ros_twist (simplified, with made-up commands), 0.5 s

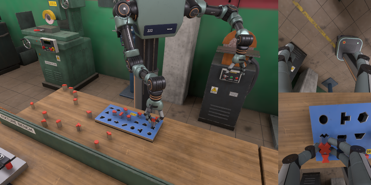R 519 -194 78, -1 -1 -100, -70 -71 2, 15, tips 0 -17 145, 12 15 146, -12 15 146. L 369 466 190, 0 0 -100, 0 -100 0, 126, tips 0 75 145, 12 -74 147, -12 -74 147. Base. Camera 1202 -515 730, -80 28 -53, 33 95 0

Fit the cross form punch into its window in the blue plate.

right_twist: {linear: {x: 0.000, y: 0.000, z: -0.017}, angular: {x: 0.00, y: 0.00, z: 0.00}}
right_gripper: {position: 0.001}
right_thumb: {thumb_x: 0.000, thumb_y: 0.000, thumb_z: 0.000}
right_index: {index_x: 0.000, index_y: 0.000, index_z: 0.000}
right_middle: {middle_x: 0.000, middle_y: 0.000, middle_z: 0.000}
left_twist: {linear: {x: 0.000, y: 0.000, z: 0.000}, angular: {x: 0.00, y: 0.00, z: 0.00}}
left_gripper: {position: 0.126}
left_thumb: {thumb_x: 0.000, thumb_y: 0.000, thumb_z: 0.000}
left_index: {index_x: 0.000, index_y: 0.000, index_z: 0.000}
left_middle: {middle_x: 0.000, middle_y: 0.000, middle_z: 0.000}
cmd_vel: {linear: {x: 0.000, y: 0.000}, angular: {z: 0.000}}
